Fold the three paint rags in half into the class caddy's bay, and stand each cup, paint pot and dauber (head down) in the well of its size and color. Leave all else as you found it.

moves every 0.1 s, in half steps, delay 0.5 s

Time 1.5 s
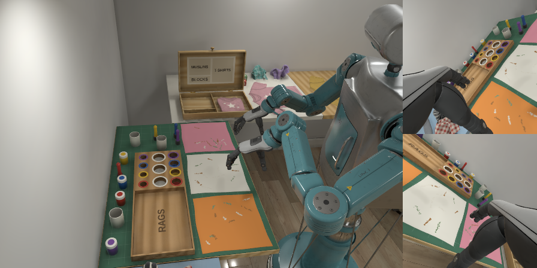C536 R561695526500600500401500512096t515488623i521606624m504606625e639676563 L545672445500600500599500489096t515512623i521394624m504394625e578639371

hold
B502498501
B506491505
B513482510
B520474515
B525467519
B530461523
B534455526
B537451528
B539449530
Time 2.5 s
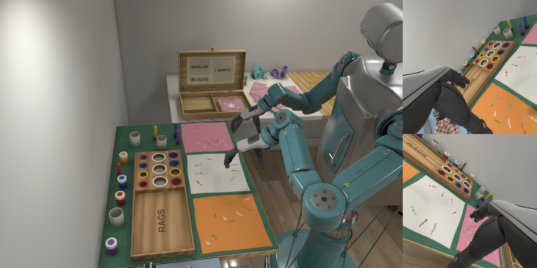C536 R556695529500600500400500510096t515488623i521606624m504606625e635676566 L543672448500600500600500491096t515512623i521394624m504394625e577639373

B540449530
B540449530
B538451529
B536454527
B532458524
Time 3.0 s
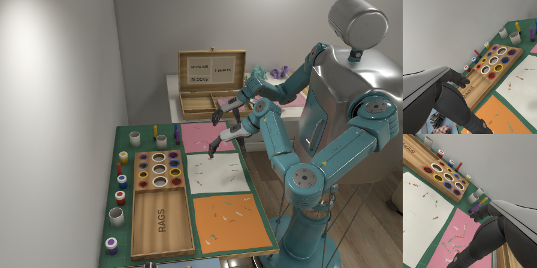C536 R534695545500600500400500500096t515488623i521606624m504606625e611676588 L528672463500600500600500500096t515512623i521394624m504394625e571639390

B527464521
B522471518
B517478513
B510487508
B504495503
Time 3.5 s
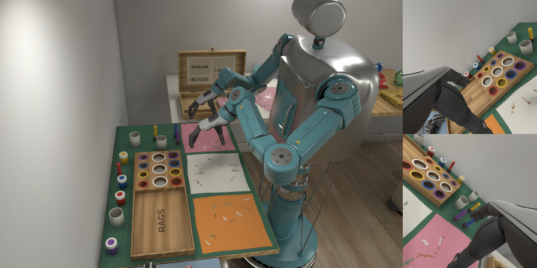C536 R507695559500600500401500489096t515488623i521606624m504606625e578676611 L510672477500600500599500511096t515512623i521394624m504394625e560639410

hold
hold
hold
hold
hold
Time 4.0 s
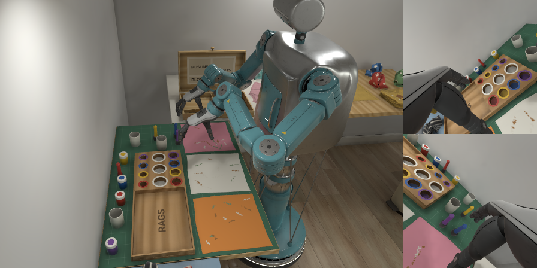C536 R494695565500600500401500484096t515488623i521606624m504606625e559676621 L501672483500600500599500517096t515512623i521394624m504394625e554639420

hold
R502504505t500505501i500495501m500494500 L502506510t500495501i500505501m500506500
R506508513t500511501i500489501m500489500 L505514522t500489501i500511501m500511500
R511512519t500511501i500488501m500488500 L509522535t500489501i500512501m500512500
R515514524t500513500i500488500m500488500 L511530545t500487500i500512500m500512500
R517518529t500512500i500489500m500488500 L514538557t500488500i500511500m500512500
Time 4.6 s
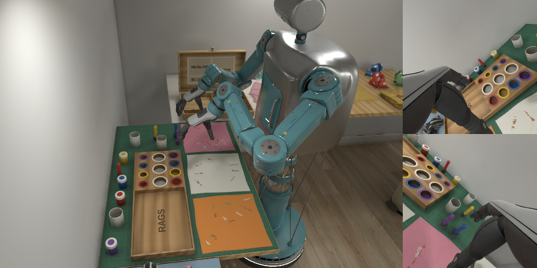C536 R494695564500600500401500484096t515488623i521606624m504606625e559676621 L502672483500600500599500516096t515512623i521394624m504394625e554639420

R521522537t500506500i500497500m500498500 L519544566t500494500i500503500m500502500
R522524539t501519499i500488499m500493499 L519546572t501481499i500512499m500507499
R522524539t500502500i500498500m500497500 L519548572t500498500i500502500m500503500
R522524539t500512500i500492500m500494500 L518548571t500488500i500508500m500506500e485528559
R522524539500502500500t499494500i500503500m500499500 L518548571500502500500t499506500i500497500m500501500e487526560
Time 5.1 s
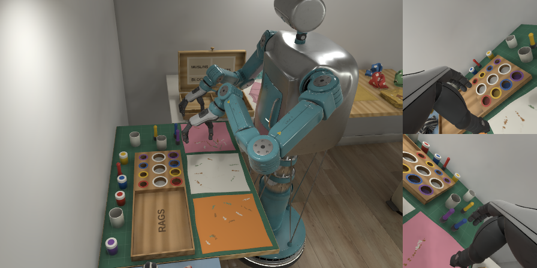C536 R497698569500600500401500484074t515502624i521591626m504592625e563676625 L504678491500600500599500517074t515498624i521409626m504408625e551642425

R520524539 L519546572e491528563
R522524539m500501500 L521546572m500499500e496530565
R522524539t500497500 L519546572e498528564
R522526539 L518548571e501526565
R520530535 L518548571
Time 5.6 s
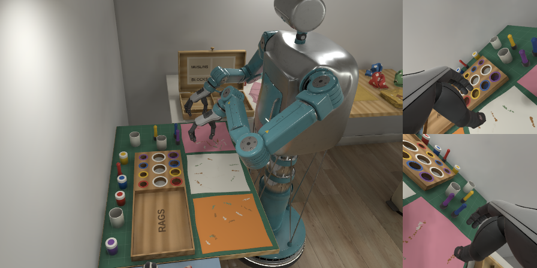C536 R502704579500600500401500484052t515515624i521581626m504584625e574672635 L509690509500600500599500517052t516485625i521419626m504416625e547652440

R516534532 L518548571
R513542525 L519550568
R510546517 L517554563
R506544508 L511560545e533534544
R503538503 L507560525e534534527
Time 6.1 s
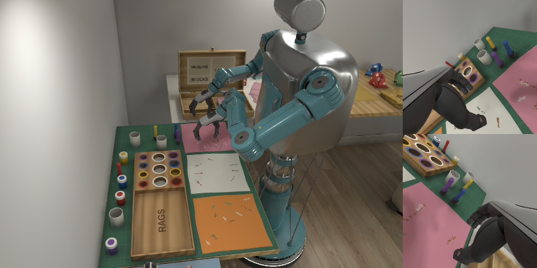C536 R508710589500600500401500484060t515510624i521584625m504585625e584666643 L514703528500600499599500516060t515490624i521416625m504416625e545659458

R500532500 L505554511e532530512
R500526500 L502546504e531526506
R500520500 L500536500e525518502
R500514500 L499526498
R500508500
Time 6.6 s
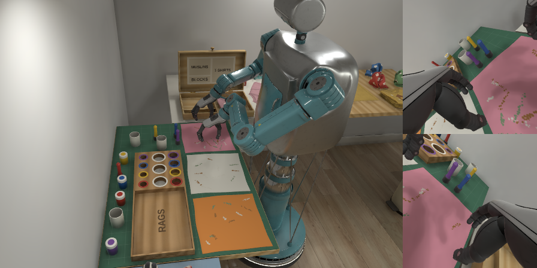C536 R511721594500600500401500484060t515510624i521584625m504585625e591664645 L518717544500600499599500516060t515490624i521416625m504416625e550666474

L500504500
hold
hold
R500504500 L500504500
R500512500 L500512500
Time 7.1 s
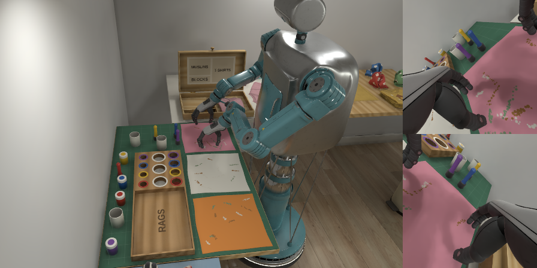C536 R511727594500600500401500484060t515510624i521584625m504585625e592666642 L518727544500600500599500516060t515490624i521416625m504416625e557672476

R500516500 L500516500
R500516500 L500516500
R499514498 L500514500
R500514500 L500514500
hold
R501510502 L500510500
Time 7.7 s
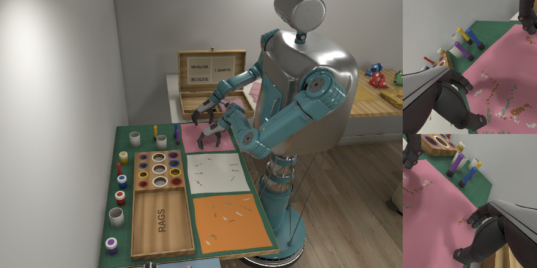C536 R511729594500600500401500485060t515510624i521584625m504585625e592667642 L518729544500600500599500516060t515490624i521416625m504416625e557672477

R501508502t501501500m500501501 L500508500t501500500
L502506499m500499501
R503506501
Rm500502501
Rt501501500 Lt501500501
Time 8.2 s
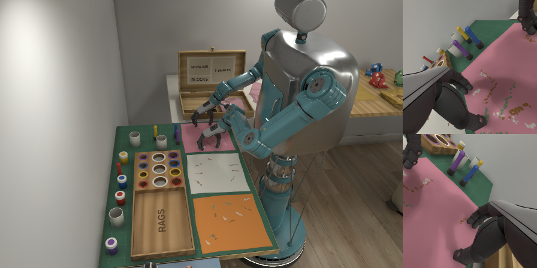C536 R510730594500600500401500485060t514509624i521584625m504584625e592667641 L518730545500600500599500516060t514491624i521416625m504416625e558672477

L500504500
Rt502501500 L500506500t502500501i501500501
Rm500502501 Lm500499501
R500506500
Rt502502501 Lm500500501
Lt501495500i500504500m500502500
Rm500503501 Lt501488499i499508499m500505499
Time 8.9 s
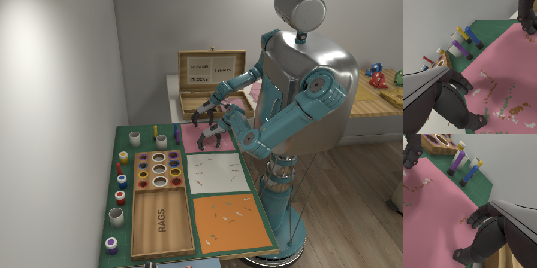C536 R511730594499600500401499484060t515509624i521584625m504584625e592667641 L518730545500600500599500516060t515491625i521416625m504416625e558672477

Lt501482498i499511499m500506499
Ri500497500m500498500 Lt502478497i499513498m500508499
Rt500503499i500495500m500495500 L499506498t503466491i500522495m500514497
R501506502i500495500 Lt504463487i500527493m500517496
Ri500495500m500495500 Lt503471488i500524493m500517496
Rt500505500i500495500m500495500 L502502499t502483493i499515496m501514498
Rt500505500i500495500m500495500 L500504500t502485494i499515495m501510499
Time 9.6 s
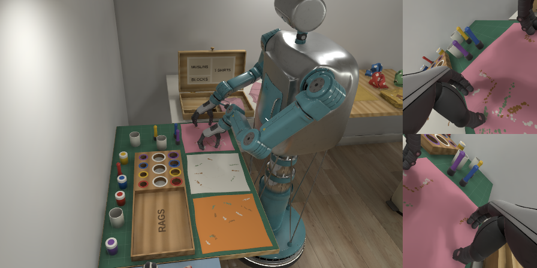C536 R511730594499600500401500484060t515509625i521584625m504584625e592667641 L518730545500600500599500516047t515483624i521422625m504420625e558672477

Ri500495500m500499500 L500506500t502486494i499517493m500508499
R504508500t500505500i500495500 Lt502486493i500519492m500508499
Ri500495500 Lt503484492i500520492m500509498
Rt500505500i500496500 Lt502483491i498520491
Ri500496500 L503506501t503482490i495519492m500509497
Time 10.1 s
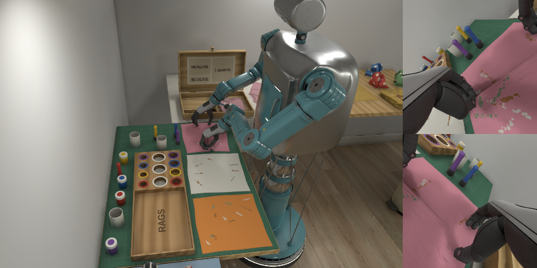C536 R510730594499600500401499484052t515512624i521577625m504581625e592667641 L518731544500600500599500516000t517450616i520442622m504442621e558673477

R503506501t500505500i500496500 Lt503482490i496520491m500508497
Ri500496500m500499500
R500500500500500500500t500505500i500495500 L500500500500500500500t499515508i497493502m500495504
Rt500506500i500495500 Lt500511508m500499504
Rt500505500i500495500
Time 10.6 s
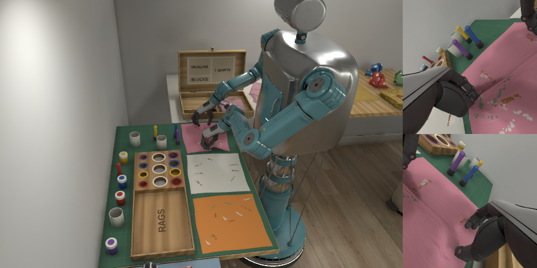C536 R510730594499600500401499484046t515515624i521570625m504582625e592668641 L518731544500600500599500516000t516448617i524446623m504448621e558673477

Rt500505500i500495500 Lt500507505i500497501m500502502
Rt500505500i500495500 Lt500503503i500498501m500504501
Rt500505500i500495500
Rt500506500i500495500 Lt500499500i500503499m500501499
Rt500506500i500495500 Lt502484492i499514495m501507496
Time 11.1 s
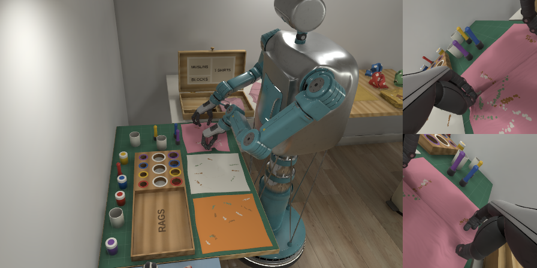C536 R511730594499600500401499484038t515519624i521563625m504581625e592668641 L518730545499600500599501516000t515449620i521442624m504449624e558673477

R498502501t500507500i500495500 Lt504469483i498525489m502513492
Rt500507500i500494500m500501500 Lt505464479i498527488m502515492
R498504501t500503499i500494499 Lt505466480
Ri500494499 Lt505473482i496523488m501507496
Rt502519495i499491496m500494499 Lt506477485i497519490
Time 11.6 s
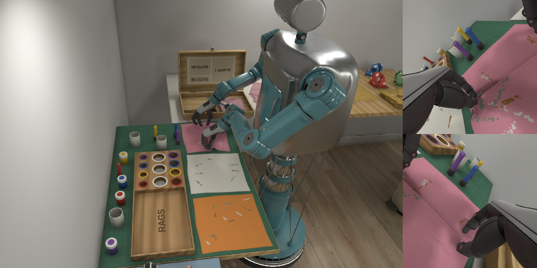C536 R511730594500600500401500484031t515523625i521556626m504581625e592667641 L518730545499600500599501516000t516451624i521440625m504452625e558672477

Rt503534488i498483491m500488498
Rt505543480i497479486m500484496
R500504500i497478487m500487497
Rt507531484
R500502500t508517491
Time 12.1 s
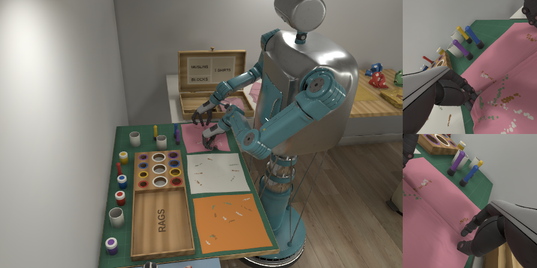C536 R511730594500600500401500484025t515525625i521548625m504582625e592667641 L518731544499600500599501516000t514438618i521450623m505461621e558673477

Rt508517492m501496500
Rt508519490m501495499
Rt508520489
Rt508520489m500494498
hold
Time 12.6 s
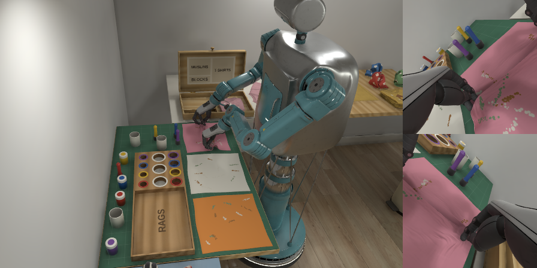C536 R510730594499600500401499484000t511552616i520538621m504566622e592668641 L518731544499600500599501516000t514438619i521450623m505461621e558673477

hold
Rt509520488
hold
hold
hold
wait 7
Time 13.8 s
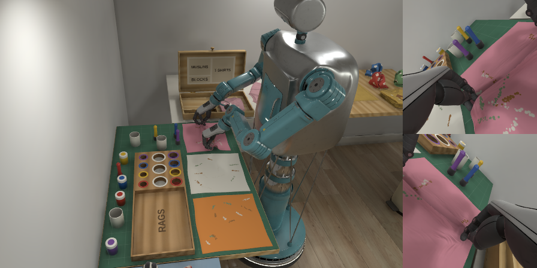C536 R510730594499600500401499484000t511553617i520538621m504565623e592668641 L518731544499600500599501516000t514438619i521450623m505461621e558673477

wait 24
R500498500 L498498501
R497496499 L498494501
R497492499 L498490501
R497488499 L498488501
R498484501 L497486499
R496484500 L497484499499500498500
R497488499499500498500 L497486499
R497490499 L498490501
R498492501 L498492501
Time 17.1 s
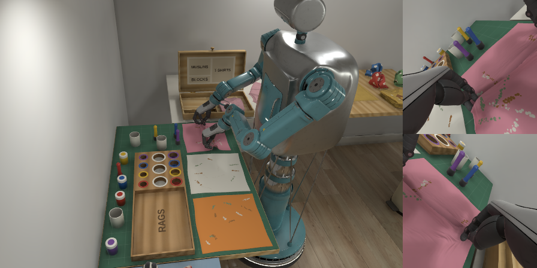C536 R510730594500600500401500484000t511553617i520538621m504565623e592668641 L518730544499600500599501516000t514438619i521449623m505461621e558672477

R498494501 L498494501
R498496501
Lt502518506i500494503m499489504
Lt501519507i500493502
Lt500519506i501494502
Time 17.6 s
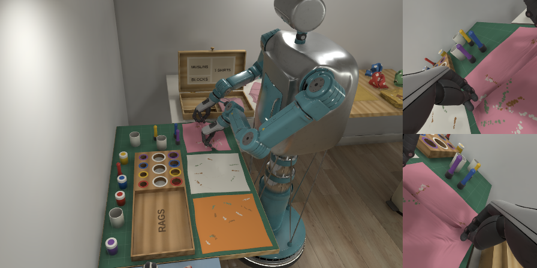C536 R510726594500600500401500484000t511553617i520538621m504565623e591667642 L517726544500600500599500516000t514438619i521449623m505461621e557672476

Lt501501499i500507497m499495501
Lt501503499i500506498m498494501
Lt499516503i501496501m497484504
Lt499536507i502478504m496468506
Lt497549507i503470504m496459505
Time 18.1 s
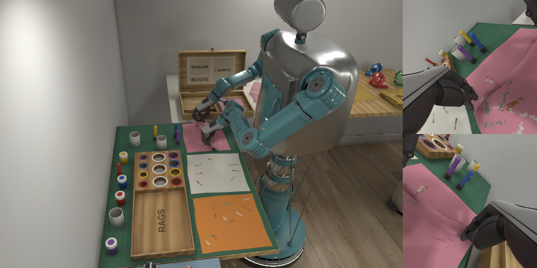C536 R509725594500600500401500484000t511553617i520538621m504565623e590666642 L517725544500600500599500516000t514440619i522446625m505459621e557671477

Lt498545506i501468503m498469503
Lt500528499i500482499m501481499
Lt501512499i498492499m503492500
Lt501506500i498497499
Lt501502500
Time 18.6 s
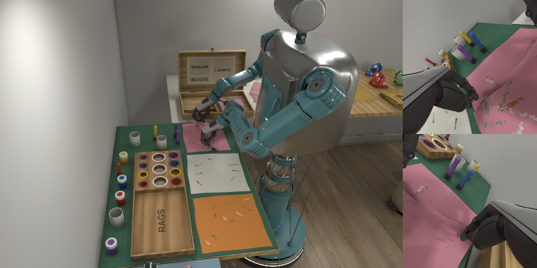C536 R509725594500600500401500484000t511553617i520538620m504565623e590666642 L517725544500600500599500516000t514444617i523446624m503449621e557671477

Lt501500500i498500499m501500500
Lt501499500
L497500499
hold
Lt501499501i499501500m500501501
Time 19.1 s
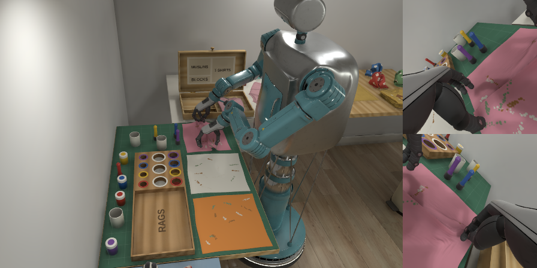C536 R509725594500600500401500484000t511553617i520538620m504565623e590666642 L517725544500600500599500516063t513492624i524414626m503414625e557671477

Lt501500501
L497500499
L497502499
hold
L500504500
L498504501
L498504501
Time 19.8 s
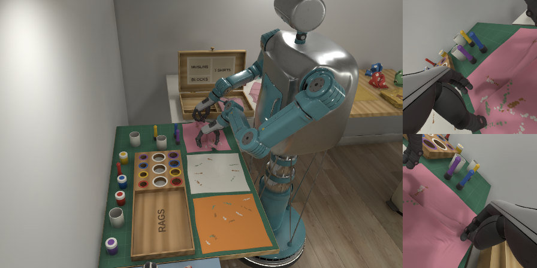C536 R509725594500600500401500484000t511553617i520538620m504565623e590666642 L517725544500600500599500516062t514492624i521415626m504414625e557671476

L498504501
L498506501
L498508501
L499510498
L499510498
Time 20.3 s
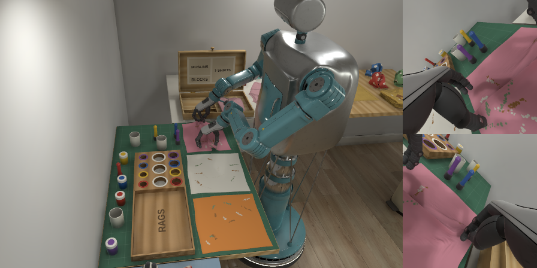C536 R509725594500600500401500484000t511553617i520538620m504565623e590666642 L516726544500600500599500516062t515492625i521415626m504415626e557671477

L497508499
L498506501
hold
L500502500
hold
